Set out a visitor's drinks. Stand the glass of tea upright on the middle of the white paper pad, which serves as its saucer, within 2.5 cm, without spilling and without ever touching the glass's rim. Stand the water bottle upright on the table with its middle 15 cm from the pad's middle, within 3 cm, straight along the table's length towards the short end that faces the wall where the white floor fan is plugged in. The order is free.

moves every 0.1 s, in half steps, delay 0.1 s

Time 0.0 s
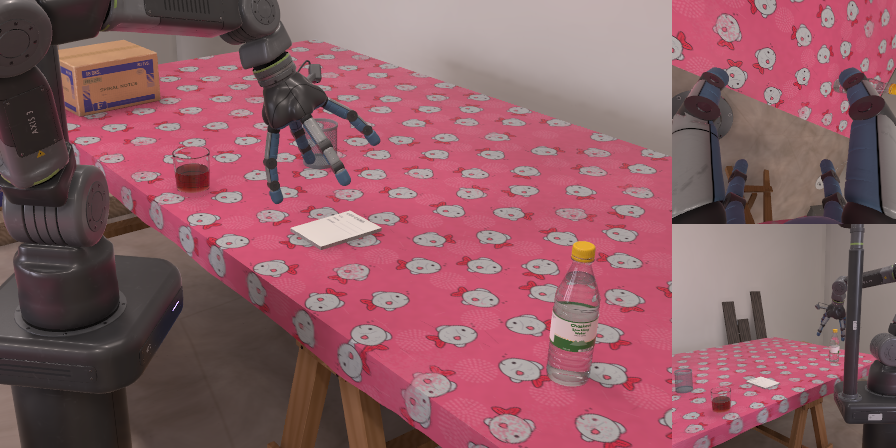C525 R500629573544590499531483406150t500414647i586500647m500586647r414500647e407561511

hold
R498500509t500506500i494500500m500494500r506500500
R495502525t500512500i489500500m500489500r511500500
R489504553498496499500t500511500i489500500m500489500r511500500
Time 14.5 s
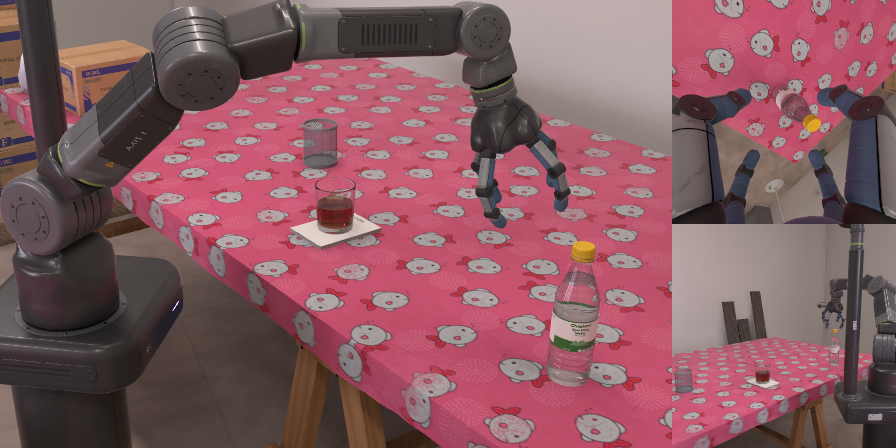C525 R573630546535594497559476423101t500442646i559500647m500559647r442500647e461577530

R530498449498502499500
R515498476
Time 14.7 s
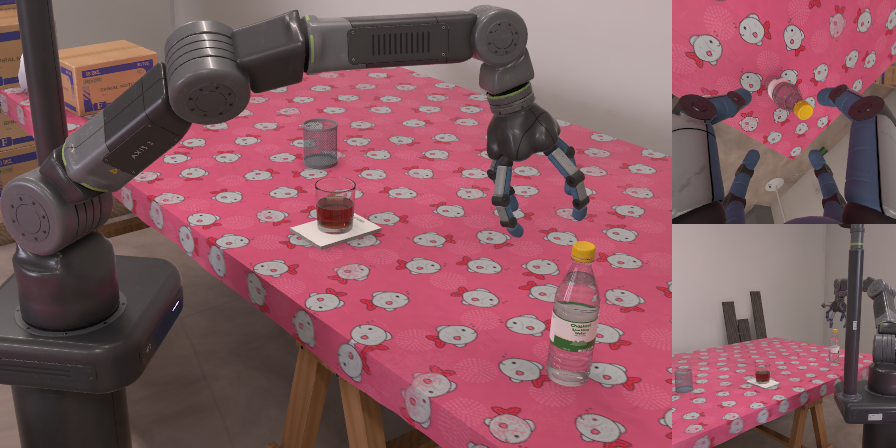C525 R577630539535594497559475423101t500442646i559500647m500559647r442500647e464581528

hold
R501500498
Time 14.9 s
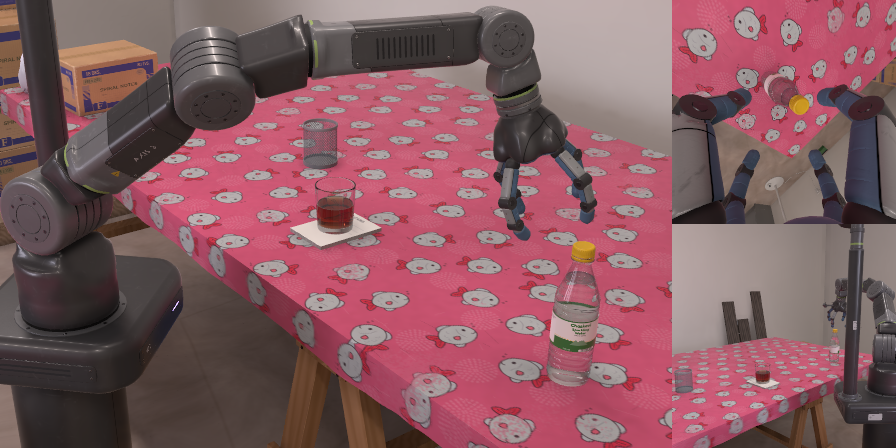C525 R578630537535594496558475423101t500442646i559500647m500559647r442500647e466582528

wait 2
R508514499t500505500i495500500m500496500r505500500
R518530500m500495500
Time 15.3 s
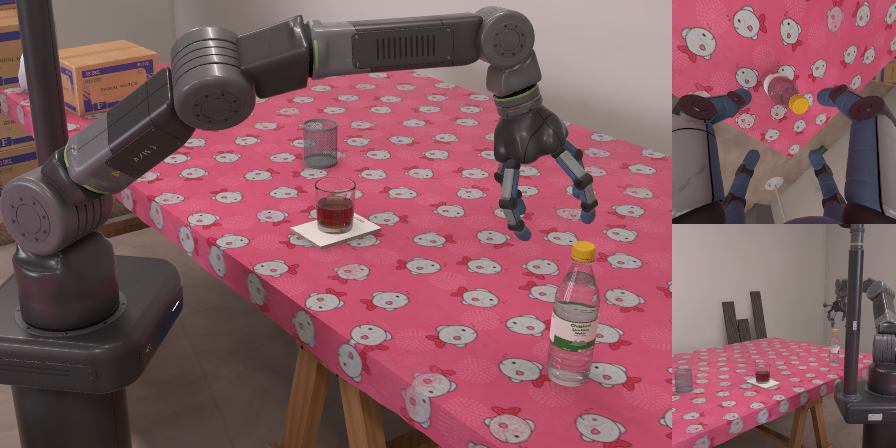C525 R578630537535594496558475423101t500442646i559500647m500559647r442500647e466583528

R534556500t500505500i495500500m500495500r505500500
R545574499t500505500i495500500m500495500r505500500
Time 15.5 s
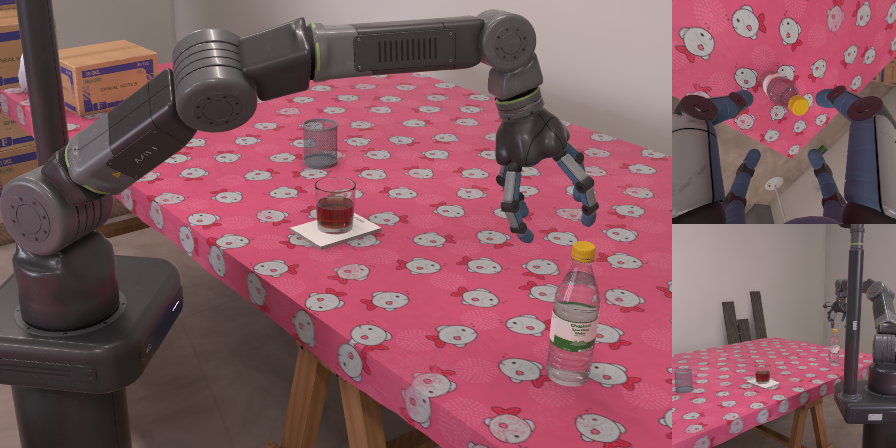C525 R579632537535594496558475423095t500445646i556500647m500556647r445500647e467584528

R552590497t500505500i495500500m500495500r505500500
R552598497t500505500i495500500m500495500r505500500
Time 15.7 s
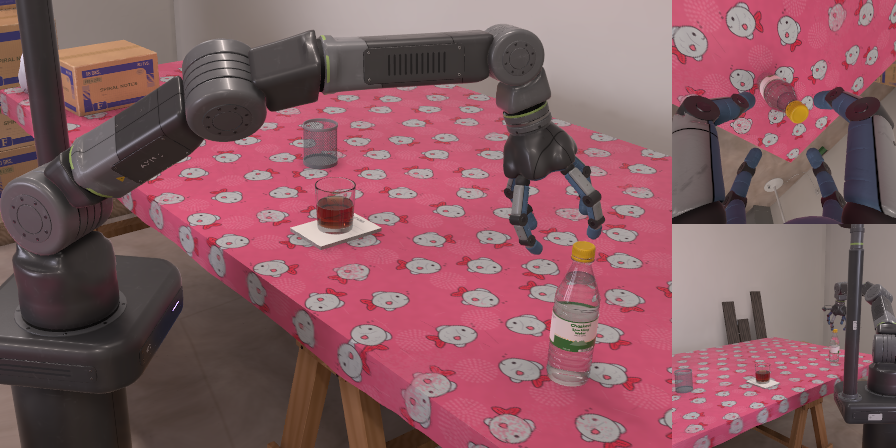C525 R583638537535594496558475423090t500447646i554500647m500554647r447500647e470588529

R538602498t500505500i495500500m500495500r505500500
R524602499t500505500i495500500m500495500r505500500e520538501
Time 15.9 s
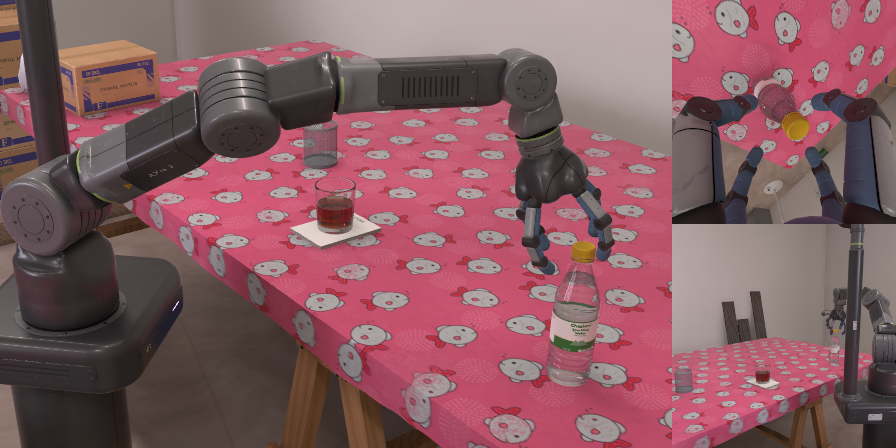C525 R589648536535594496558475423083t500451646i550500647m500550647r450500647e476597530

R510586501500500500500t500505500i495500500m500495500r505500500
R504566501t500505500i495500500m500495500r505500500
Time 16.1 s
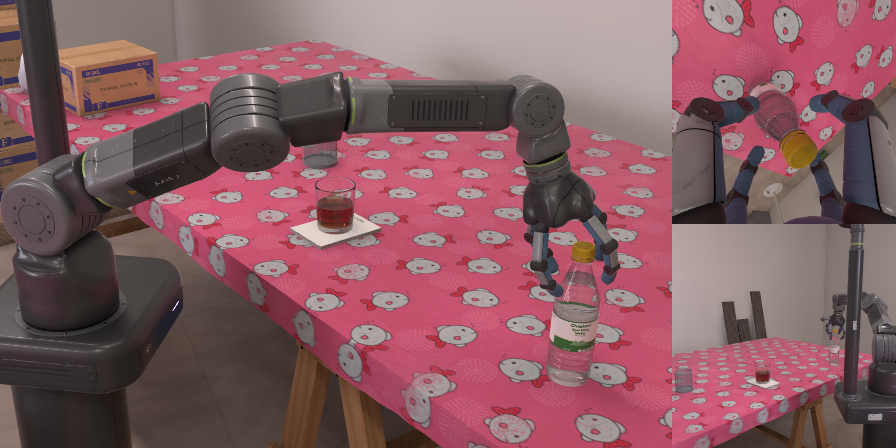C525 R590655536535594496558475423078t500454646i548500647m500548647r453500647e477598530

R500536500t500505500i495500500m500495500r505500500
Rt500505500i495500500m500495500r505500500
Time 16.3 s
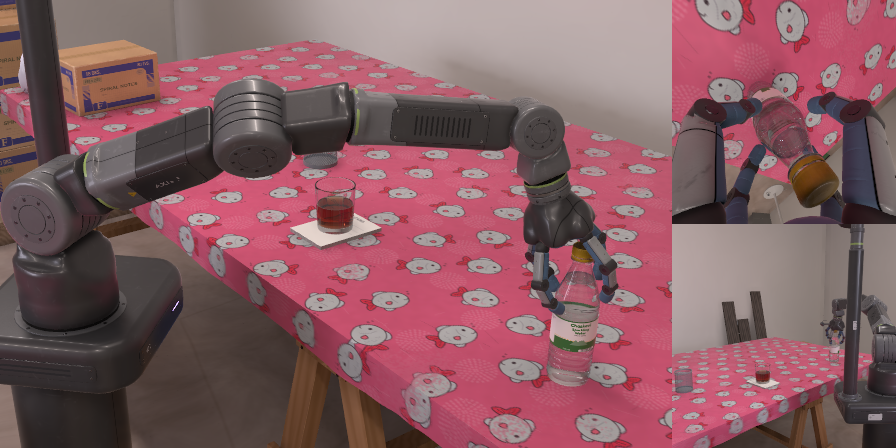C525 R591661536535594496558475423073t500457646i545500647m500545647r455500647e478600530

Rt500505500i495500500m500495500r505500500
Rt500505500i495500500m500495500r505500500
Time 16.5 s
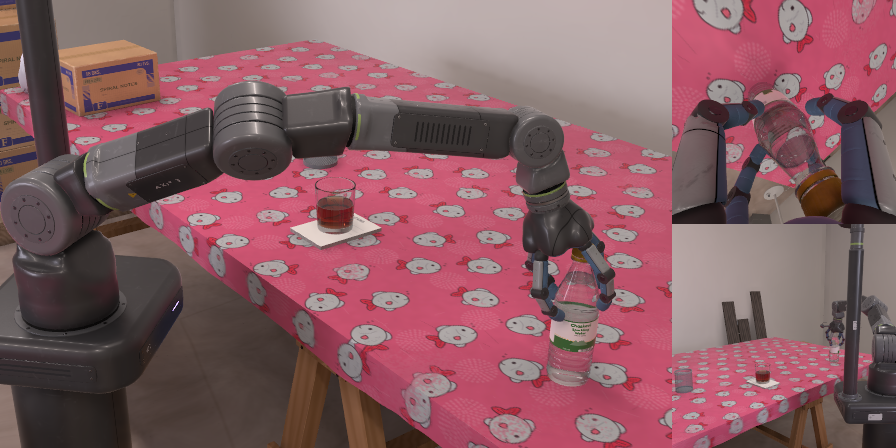C525 R591663536535594496558475423067t500460646i542500647m500543647r458500647e478600529

Rt500499500i495500500m500495500r505500500
Rt500499500i495500500m500495500r500499500
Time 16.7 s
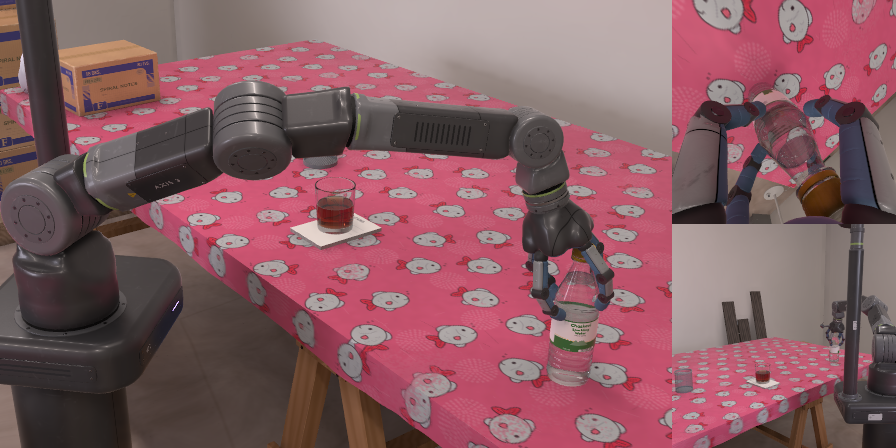C525 R590663536535594496558475423062t500462647i540500647m500540647r460500647e478600529

Ri495500500m500499500
Rt500503499i496500499m500496499r505500499
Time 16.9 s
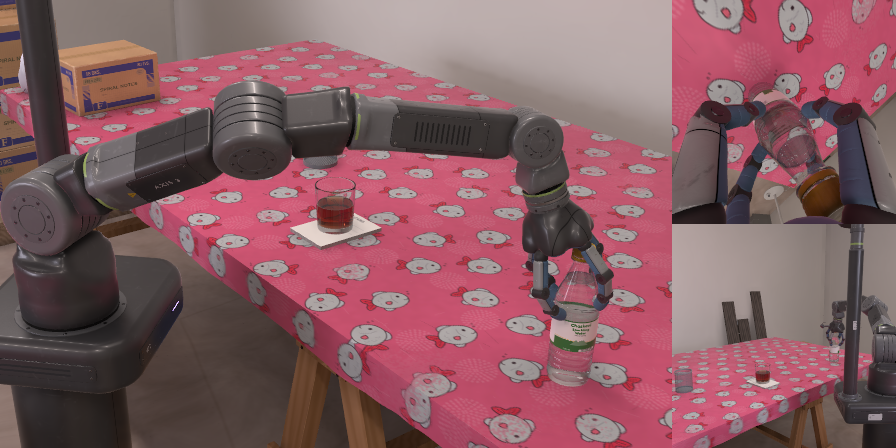C525 R590663536535594496558475423062t500460647i537500647m500538647r461500647e478600529

Rt500510497i487500496m500487496r515500496
Rt500516495i479500492m500478492r524500492
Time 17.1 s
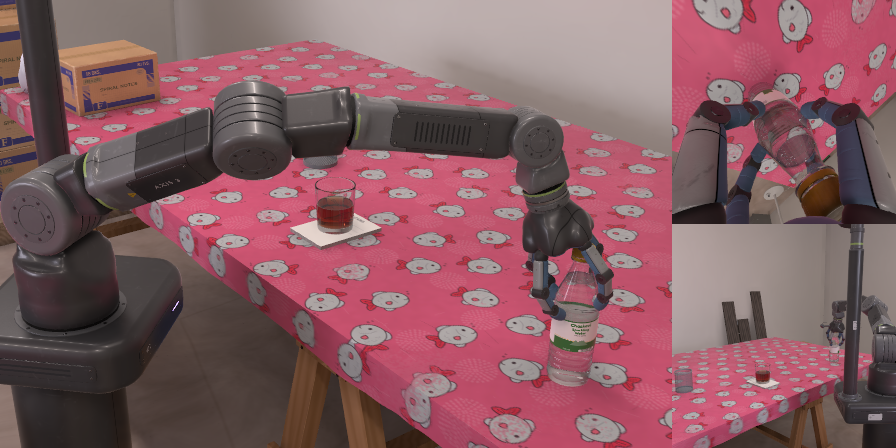C525 R591663536535594496558475423060t500461646i536500647m500537647r461500647e478600529

Rt500517495i476500491m500475491r525500491
Ri476500491m500476491
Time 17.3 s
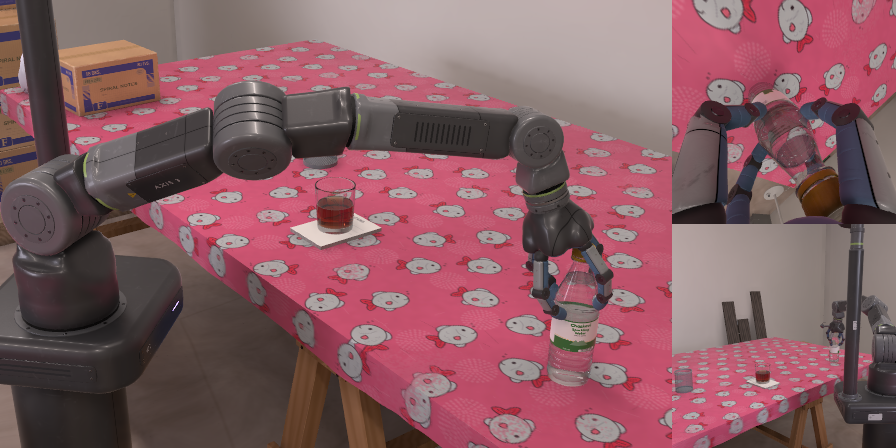C525 R590663536535594496558475423058t500463646i536500646m500536646r462500646e478600529

hold
R500498500
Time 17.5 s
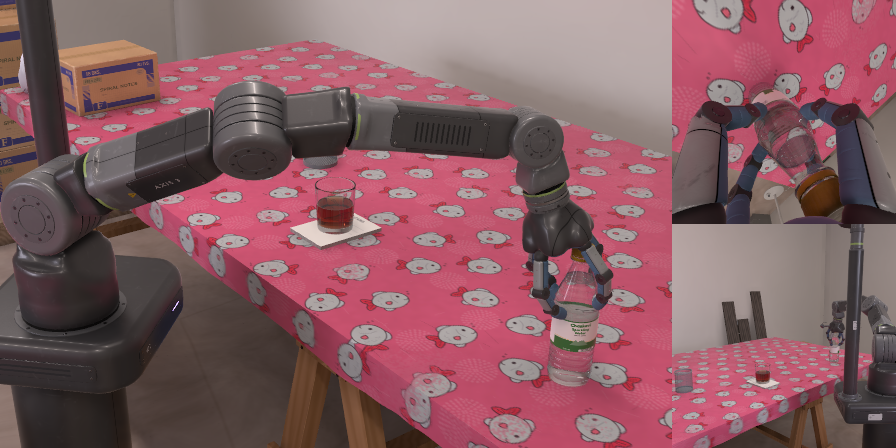C525 R590663536535594496558475423057t500463646i535500646m500536646r463500646e478600529

R500490500
R500480500
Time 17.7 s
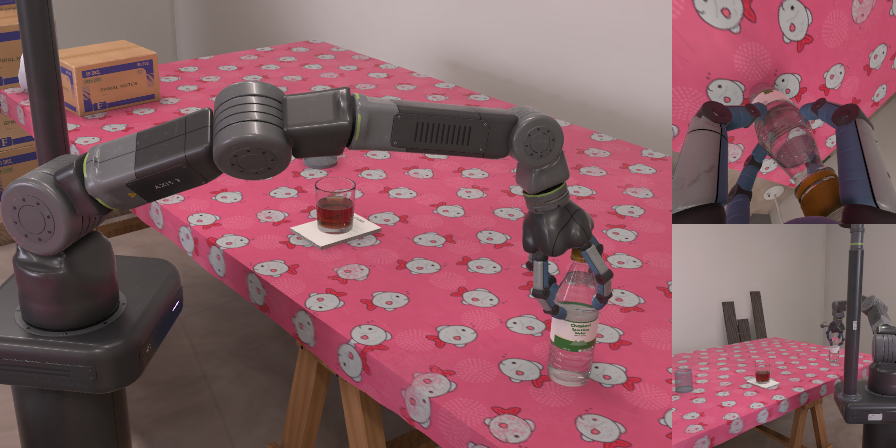C525 R590663536535594496558475423057t500463646i535500646m500536646r463500646e478600529

R500462500
R500448500
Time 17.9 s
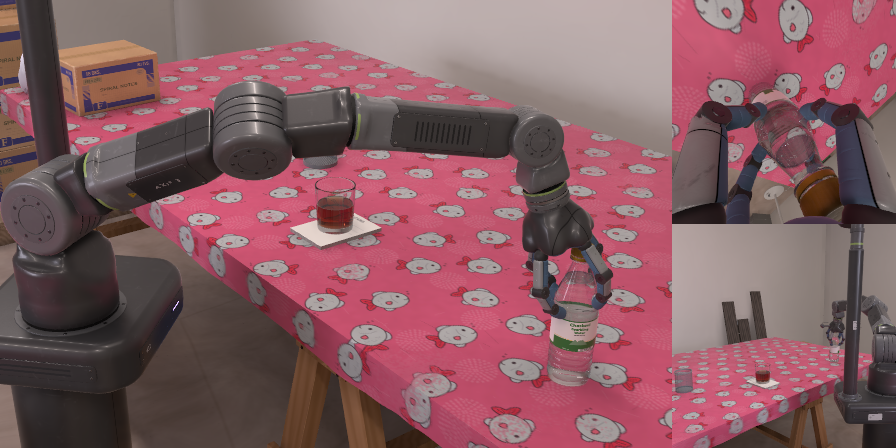C525 R590663536534594496558475423057t500463646i535500646m500536646r463499646e478600529

R500446500
R500456500
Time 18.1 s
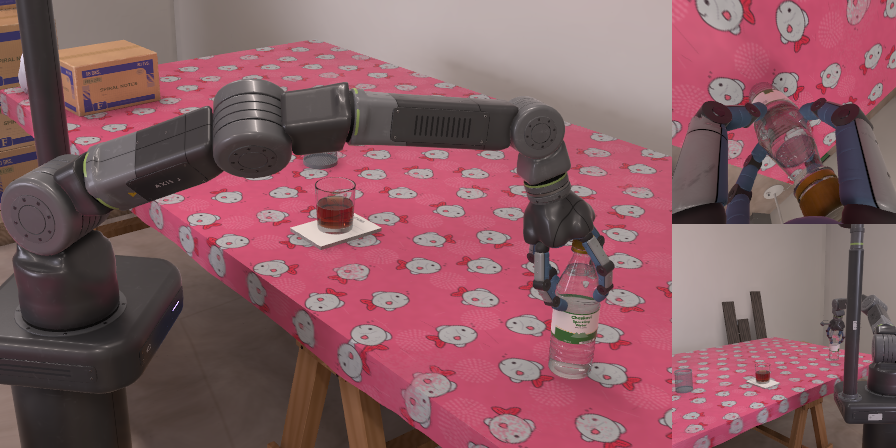C525 R590659536535594496558475423057t500463646i535500646m500536646r463499646e478599530

R500472500
hold
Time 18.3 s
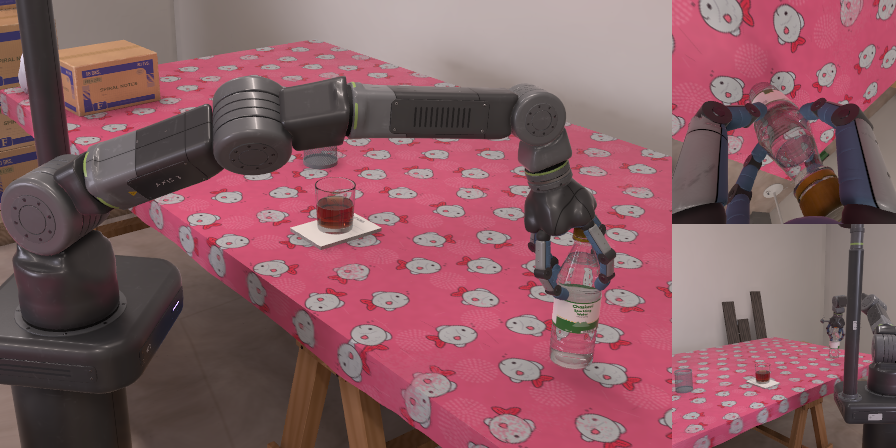C525 R590655536535594496558475423057t500463646i535500646m500536646r463499646e478599531

hold
hold
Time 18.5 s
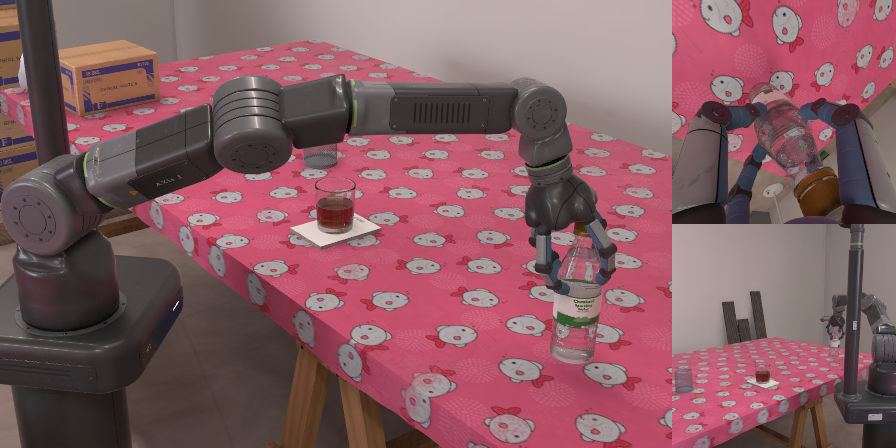C525 R591653536535594496558475423057t500463646i535500646m500536646r463499646e478599531

R492496509
R483494523
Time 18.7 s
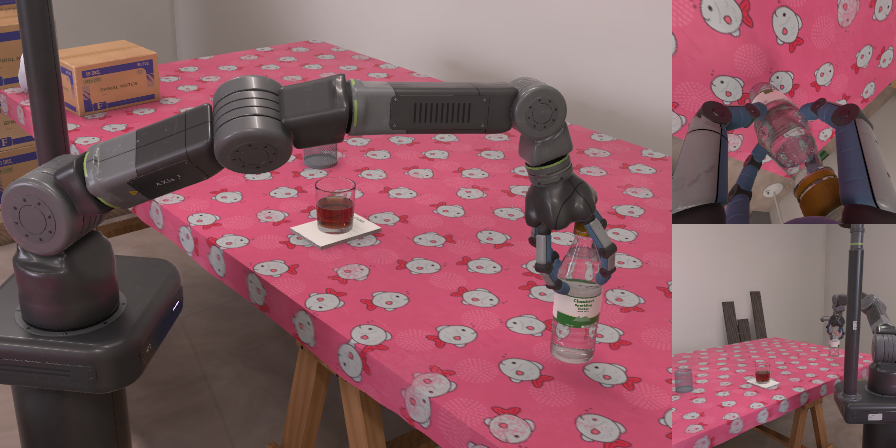C525 R591653536535594496558475423057t500463646i535500646m500536646r463499646e478599531

R468492547500498500500i477500491m501477491r525501491
R457490566500494500500
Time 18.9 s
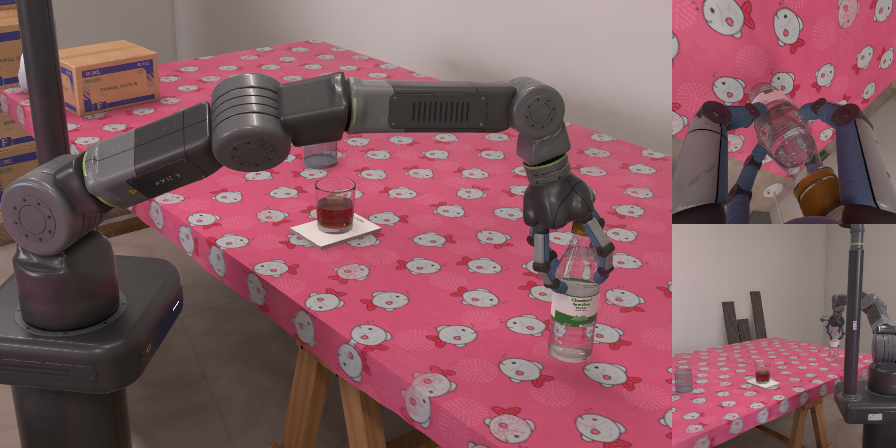C525 R590653538535594496558475423057t500463646i535500646m500536646r463499646e477597531

R442490587500488500500
R433488601500482500500
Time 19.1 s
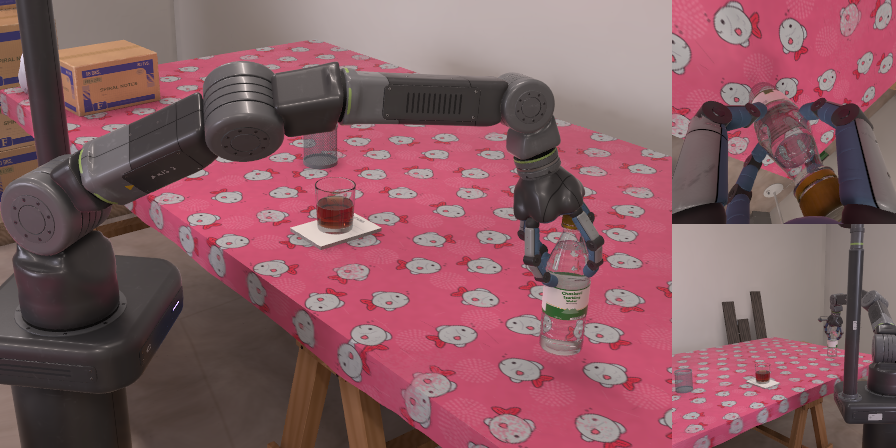C525 R586653543535594496559475423057t500463646i535500646m500536646r463500646e474593530

R427490608500476500500e452434507
R425490612502470501500e456442512
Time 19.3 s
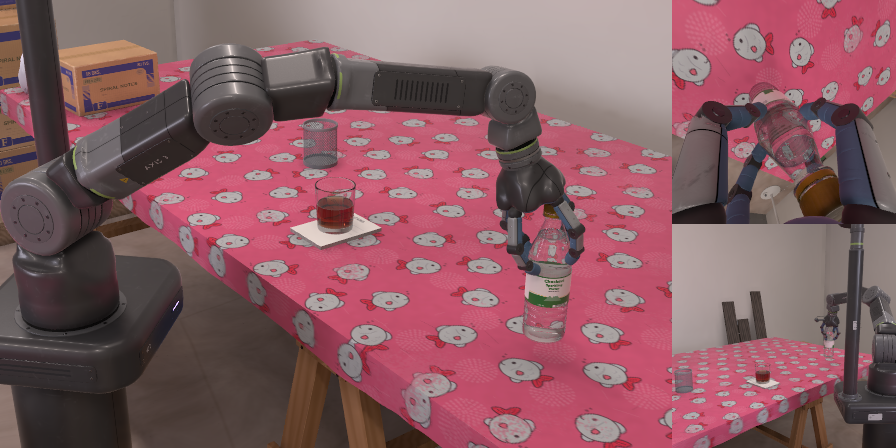C525 R581652551535594498562475426057t500463646i535500646m500536646r463500646e470587530

R423490613502468501500
R424490611502468501500
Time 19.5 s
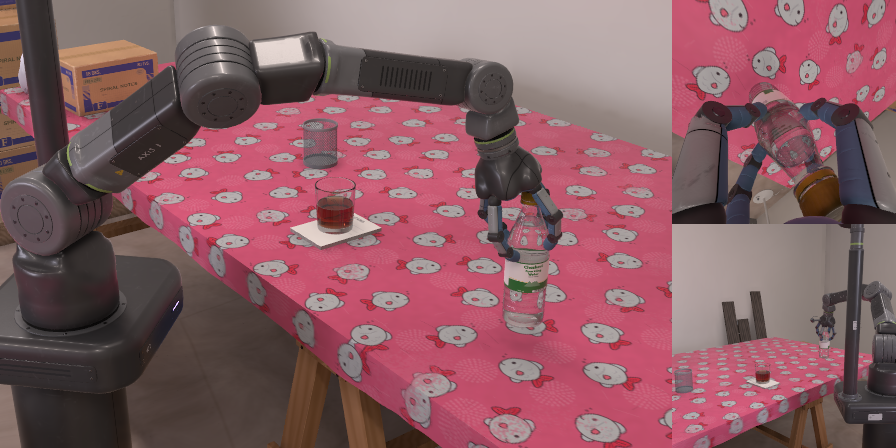C525 R575651561535594501568475432057t500463646i535500646m500536646r463500646e466582531

R424490614500468500500
R424492611500468500500
